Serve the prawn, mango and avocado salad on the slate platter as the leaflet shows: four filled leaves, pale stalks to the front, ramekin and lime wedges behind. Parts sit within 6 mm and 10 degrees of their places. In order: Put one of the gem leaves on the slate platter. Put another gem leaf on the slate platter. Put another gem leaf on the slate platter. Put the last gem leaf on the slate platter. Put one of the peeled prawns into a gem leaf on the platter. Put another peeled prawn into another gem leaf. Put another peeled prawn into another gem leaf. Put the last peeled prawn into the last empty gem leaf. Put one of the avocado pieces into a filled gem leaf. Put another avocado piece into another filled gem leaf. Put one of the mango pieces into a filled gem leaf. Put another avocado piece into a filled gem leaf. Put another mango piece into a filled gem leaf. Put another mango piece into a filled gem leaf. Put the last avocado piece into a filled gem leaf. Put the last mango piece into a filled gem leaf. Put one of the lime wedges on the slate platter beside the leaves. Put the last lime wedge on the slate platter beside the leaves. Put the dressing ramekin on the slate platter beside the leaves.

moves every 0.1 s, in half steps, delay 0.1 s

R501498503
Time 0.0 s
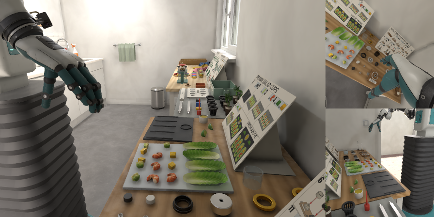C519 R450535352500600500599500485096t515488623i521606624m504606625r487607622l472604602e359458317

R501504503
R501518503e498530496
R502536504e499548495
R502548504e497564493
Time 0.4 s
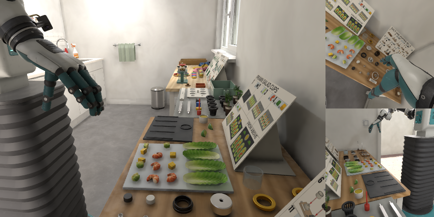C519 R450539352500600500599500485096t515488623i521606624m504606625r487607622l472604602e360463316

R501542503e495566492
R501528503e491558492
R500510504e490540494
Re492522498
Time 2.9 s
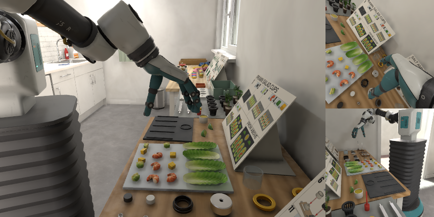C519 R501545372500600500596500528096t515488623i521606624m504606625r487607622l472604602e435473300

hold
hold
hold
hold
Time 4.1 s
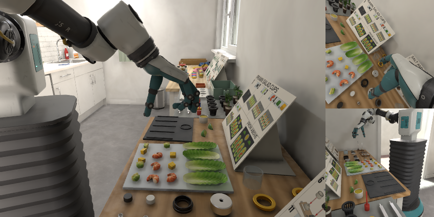C519 R502546372500600500596500528096t515488623i523605624m506606625r490540581l479540584e435473300

Rl500501486
Rr500501496l501500495
R502498501l500499497
R507496497498500499500r500500498
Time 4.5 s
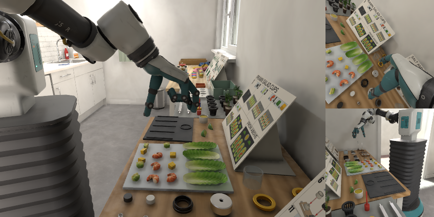C519 R502546372500600500596500528096t515488623i524605624m506606625r490540568l479539561e435473300

R513492489498500496500r500500499l500500499
R521488480497500493500
R527486470495500492500
R534484459493500491500
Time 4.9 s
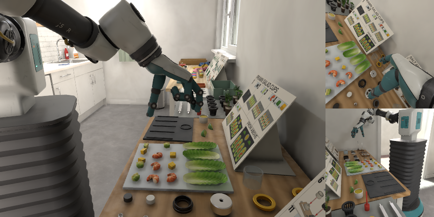C519 R505544368503600499596498528096t515488623i524605624m506606625r490540566l479539559e433478297

R537484454491500492500
R539486446491502492500
R540488440490500494500
R539494435490498497500
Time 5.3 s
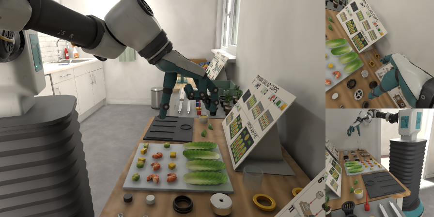C519 R513542357508599493596494528096t515488623i524605624m506606625r490540566l479539559e430489294

R536500433489498498500
R533508433490496501500
R530518439491492504500e500592504
R527528444491488507500e504598512
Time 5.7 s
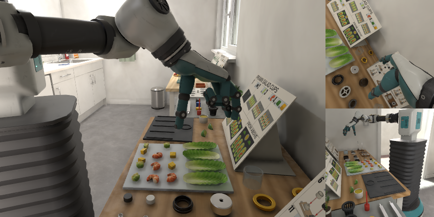C519 R521543343508599487595496531096t515488623i524605624m506606625r490540566l479539559e429506293

R520538454492484509500e509602520
R517544468496480511500
R515550483499474513500
R512556500501468514500
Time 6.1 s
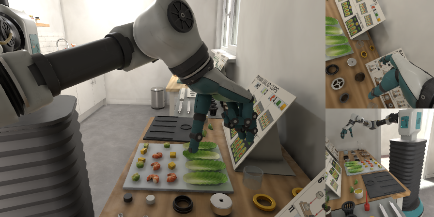C519 R525552334503599484591504542096t515488623i524605624m506606625r490540566l479539559e432526298

R510558515502464513500
R508558533504460512500
R507556546508456510500
R506550560512452507500
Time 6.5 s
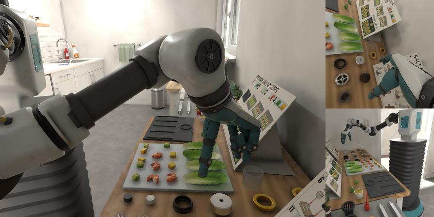C519 R527564338497599488576510564096t515488623i524605624m506606625r490540566l479539559e439542311

R506544569511450504500
R505538578512450503500
R505532582513452501500
R503522581515454498500
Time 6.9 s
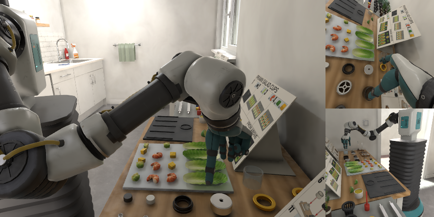C519 R528574352497600495549506587096t515488623i524605624m506606625r490540566l479539559e447552326

R499514579515458495500
R497510571512462496500
R497506563512466496500
R498502555512472496500
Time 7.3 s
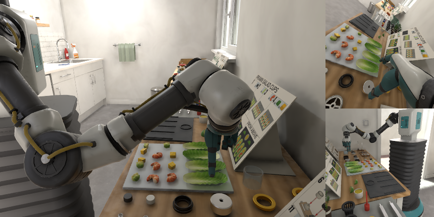C519 R529577368499600505521496598096t515488623i524605624m506606625r490540566l479539559e452555337

R498500543509478496500
R496498530507486497500
R496498519503492499500
hold
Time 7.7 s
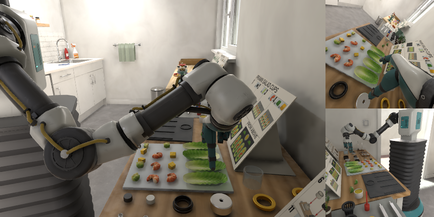C519 R529578376501599511507489599096t515488623i524605624m506606625r490540566l479539559e454556342

hold
hold
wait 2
R496494502
R496492502
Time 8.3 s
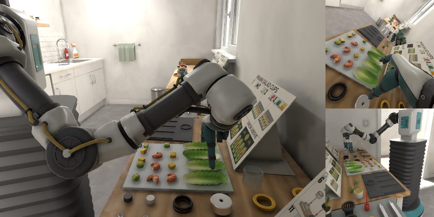C519 R528578376500599511507489599096t515488623i524605624m506606625r490540566l479539559e454555342

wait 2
R497496501
hold
Rt500506501i500491501m500493500
R497500501t500512501i500485501m500488500
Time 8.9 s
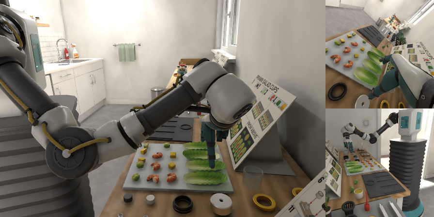C519 R528578376500599511507489599096t515489623i524603625m506605625r490540566l479539559e454555342

R497502501t500513501i500486501m500488500
R496504502t500513500i500489500m500488500
R496502502t500512500i500489500m500488500
R496504502t500513500i500490500m500488500
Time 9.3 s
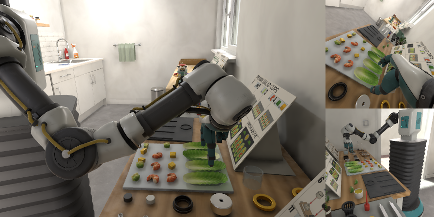C519 R528579376500599511507489599067t515505624i524586626m506589625r490540566l479539559e454556342

R499504502t500513500i500489500m500488500
R499504502t500511500i500488500m500488500
R497502501t500510500i500488500m500488500
R497502501t500509500i500488500m500488500
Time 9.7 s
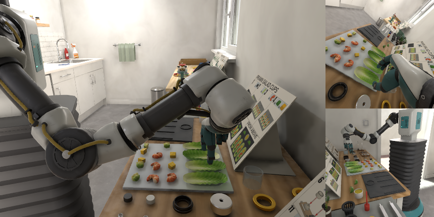C519 R528580376500599511507489599038t515520624i524571626m506574625r490540566l479539559e454556343

R497504501t500509500i500494500m500490500
R497504501t500508500i500495500m500495500
R496504502t500504500m500497500
R496502502t500499500
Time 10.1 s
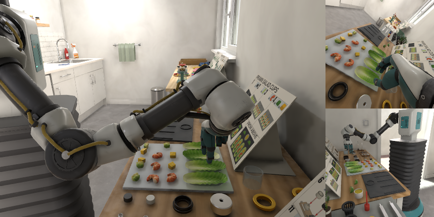C519 R528582376500599511507489599021t515529624i524564626m506565625r490540566l479539559e453557343

R497502501t501506498i499496498m500495498r500500499l500500499
R497504501t500502500i500500499m500499500l500500501
R497504501i500501500l500500501
R497504501l500500501
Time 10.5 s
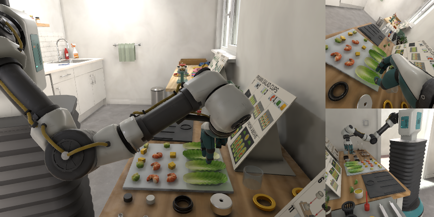C519 R528583376500599511507489599017t515531624i524562625m506562625r490540566l479539560e453557343

R499502502
R499502502
R497502501
R497504501
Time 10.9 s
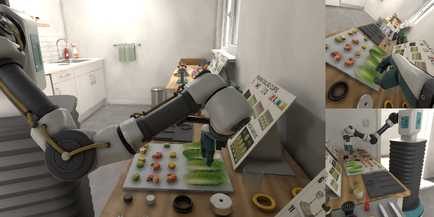C519 R528584376500599511507489599018t515530625i524563625m506563625r490540566l479539560e453557343

R496504502
R496502502
R497502501
R497504501
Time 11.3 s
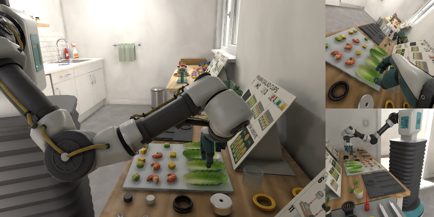C519 R528586376500599511507489599018t515530625i524563625m506563625r490540566l479539560e452558343

R497510501
R496538502
R496564502
R496564502
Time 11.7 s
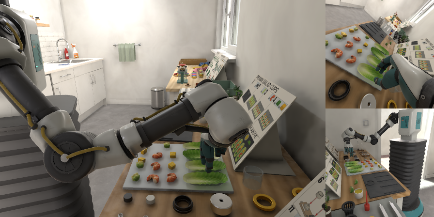C519 R528594376500599511507489599018t515530625i524563625m506563625r490540566l479539560e451560345

R497548501
R499538502
R497536501
R497524501
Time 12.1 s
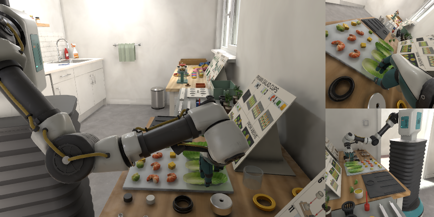C519 R528603376500599511507489599018t515530625i524563625m506563625r490540566l479539560e450561347

R497514501
R499504502
hold
hold
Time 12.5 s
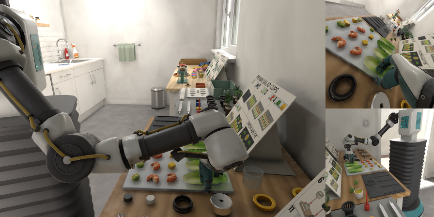C519 R528606376500599511507489599018t515530625i524563625m506563625r490540566l479539560e450561348

hold
R497498501
R497500501
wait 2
Rt500506500i500495500m500495500
hold
Ri500494500
R497500501t500505500i500494500m500495500
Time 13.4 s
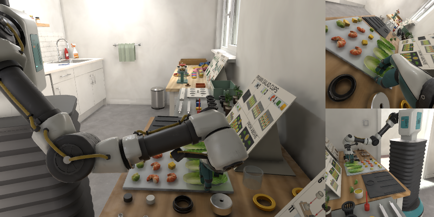C519 R528606376500599511507489599010t515534625i524560626m506559625r490540566l479539560e450561348

Rt500500499i500494500m500495500
Rt500500499i500493499m500495500
Ri499493499m500495500
Rt500506499i499497499m500499499l500500499
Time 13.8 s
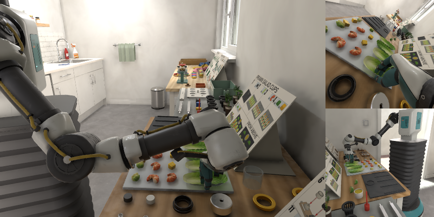C519 R528606377500599511507489599004t515535624i524554626m506553625r490540566l479539560e451561348

Rt500510498i499497498m500499498r500500498l500500498
Rt501513497i499497498m500498498r500500497l501500497
Ri499495498m500496498
Rr500500497l501501497
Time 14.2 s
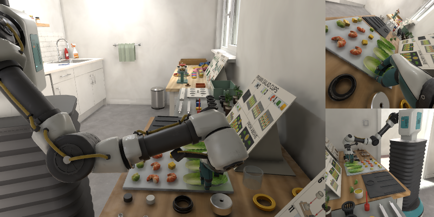C519 R528606376500599510507490599000t515538624i524553625m506553624r490540563l479539558e450561348

Rr500500497
Rt501511496l501500498
R496492502r500500497l500500498
R496484502
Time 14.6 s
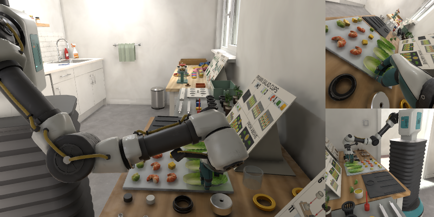C519 R528605376500599511507490599000t515538624i524552625m506552624r491540560l479540555e450561348

R498468503r500501497l500500498
R497454505500502500500
R494440522500506500500i498495498l500501498
R489438545500510500500
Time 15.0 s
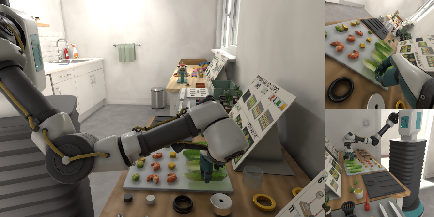C519 R528598378500599511509489599000t515540623i524552625m506553624r491541557l479540552e450561346

R484454581500518500500m499495498r499501499
R479478609500524500500
R478492622500526500500
R477496624500526500500i499494498r500502499l500501499
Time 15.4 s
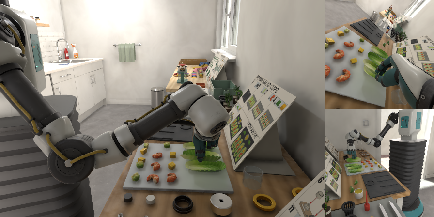C519 R525592397502599510523490597000t515540623i523552625m506552625r490541557l478541552e445568359

R478496622500528500500
R478496619501528498500
R481496603499524497500
R483498583498518499500
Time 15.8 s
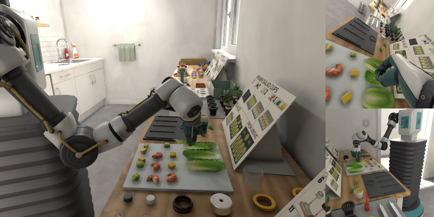C519 R521592418504599510539489591000t515540623i523552625m506552625r490543556l478542551e440572377

R490496548498510499500
R495496520500504500500
hold
hold
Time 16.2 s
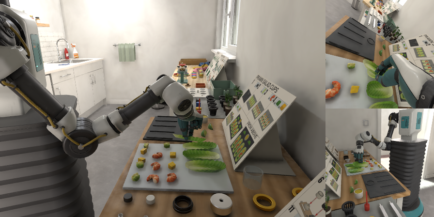C519 R520592427504599509545490589000t515540623i523552625m506552625r490543556l478542551e435572390

B499502505
B497508518
B493516535
B489523551
